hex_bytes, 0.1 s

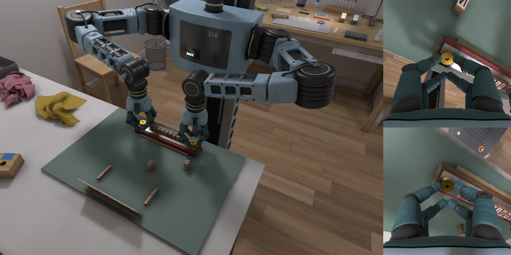R -159 607 689, 0 100 0, 100 0 0, 19, tips 18 -17 130, 19 18 131, -19 7 127, -19 -7 127. L 28 607 627, 0 100 0, -100 0 1, 17, tips 18 17 130, 19 -17 130, -19 -5 126, -19 6 126. Base. Camera 659, 2 66 75, 100 -4 0

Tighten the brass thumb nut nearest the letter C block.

8008008007FE801819F847FE7EF8178008258268008358318007D282280080080080280B81CFBB8008158088007E08138007DF810800822810800800800
